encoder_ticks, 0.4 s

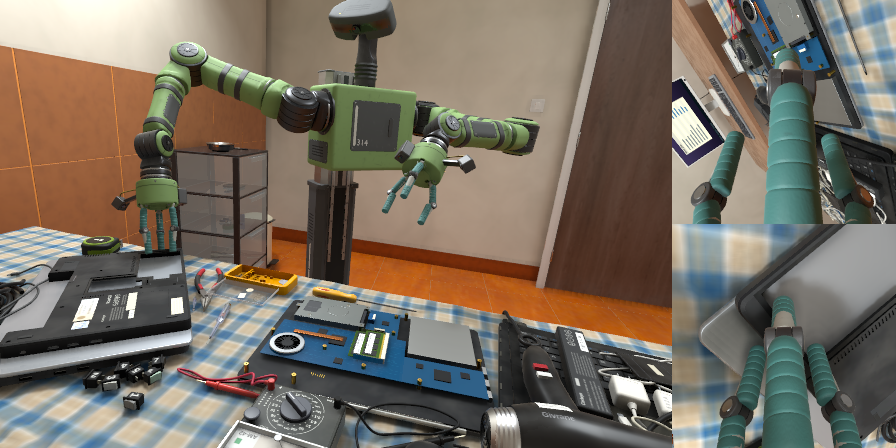R joints 55 132 -104 115 118 -24 -126, 179 -565 46, 40 -2 -92, 91 -7 40, 40. L joints 84 19 -89 111 -128 50 145, 473 -149 182, 39 -67 -63, -49 43 -76, 72. Torso joints 646. Camera 1033 -600 340, -85 46 -27, 46 89 6
2679,3552,865,3356,3385,1779,611,40,3000,2263,1039,3307,591,2616,3699,72,646

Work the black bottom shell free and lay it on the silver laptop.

2661,3608,950,3391,3401,1713,632,41,3000,2262,1039,3305,591,2615,3699,72,646
